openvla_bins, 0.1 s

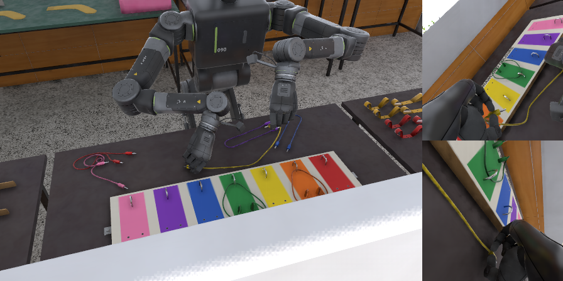R -66 88 1041, -53 65 54, 2 65 -76, 1, tips 18 35 106, 19 56 108, 7 45 63, -10 42 56, -22 42 51. L 186 -42 975, -2 77 64, 17 -63 76, 1, tips 18 -34 107, 19 -55 108, 7 -45 63, -10 -43 56, -22 -42 51. Base. Camera 748, -1 -76 -65

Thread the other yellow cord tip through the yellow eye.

128 121 122 128 128 128 1 128 128 128 128 128 128 128 128 128 128 128 128 128 128 128 133 127 128 126 139 124 0 128 128 128 128 128 128 128 128 128 128 128 128 128 128 128 128 128 128
